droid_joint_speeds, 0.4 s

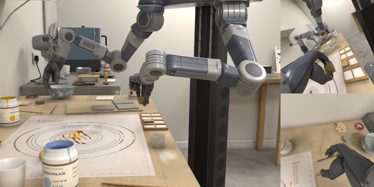R joints 82 49 -58 89 40 -93 72, 447 -493 996, 25 47 -85, 19 -88 -43, 50, tips 14 14 124, 24 79 126, 6 79 126, -10 40 66, -21 39 60. L joints 41 47 -77 86 104 -86 -80, 360 19 984, -18 -34 -92, 43 81 -39, 33, tips 16 -23 124, 24 -71 125, 6 -71 125, -10 -42 56, -22 -42 51. Torso joints 671. Base. Camera 1186 841 1206, -69 -70 -17, -71 70 0

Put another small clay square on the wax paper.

[-0.06, 0.24, -0.12, -0.51, -0.41, 0.14, 0.02, 0.47, 0.000, 0.000, 0.000, 0.000, 0.000, 0.000, 0.000, 0.000, 0.000, 0.000, 0.000, 0.000, 0.000, 0.000, 0.000, -0.19, 0.17, -0.25, 0.28, -0.42, 0.05, 0.20, 0.80, -0.003, 0.000, 0.000, 0.000, 0.000, 0.000, 0.000, 0.000, 0.000, 0.000, 0.000, 0.000, 0.000, 0.000, 0.000, -0.003, 0.000, 0.000, 0.000]
